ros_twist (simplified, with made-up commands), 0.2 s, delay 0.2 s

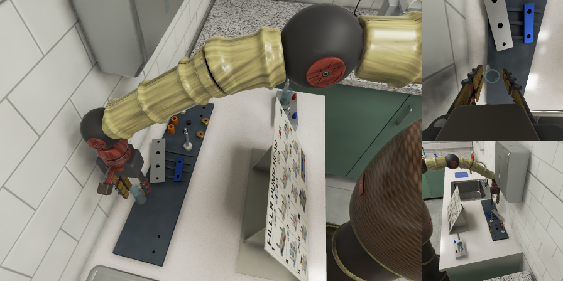R 801 226 77, -1 0 -100, -98 -19 1, 47. Base. Camera 480 479 779, 21 -56 -81, -94 -33 -1

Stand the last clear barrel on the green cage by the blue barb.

twist: {linear: {x: -0.002, y: 0.001, z: -0.004}, angular: {x: 0.02, y: -0.02, z: 0.00}}
gripper: {position: 0.030}
cmd_vel: {linear: {x: 0.000, y: 0.000}, angular: {z: 0.00}}
